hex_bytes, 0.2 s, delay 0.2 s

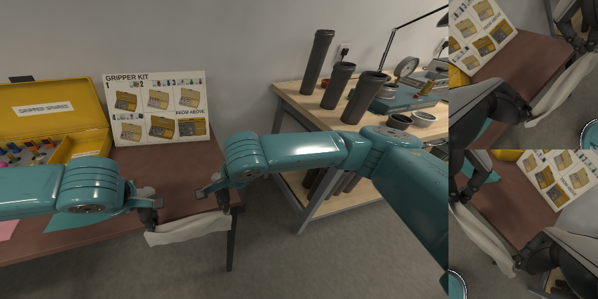R 1 422 247, 8 95 -29, -34 30 89, 0, tips 13 42 124, 22 50 125, 5 51 125. L -179 422 198, 8 95 -29, 15 -30 -94, 0, tips 15 -40 125, 22 -51 126, 5 -48 124. Base. Head -14 41. Camera 497, 0 66 75, 100 0 0

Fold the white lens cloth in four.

800800800800800800FFF8008008008008008008008008007FB7FB806800800800FFF800800800800800800800800800800800800800800
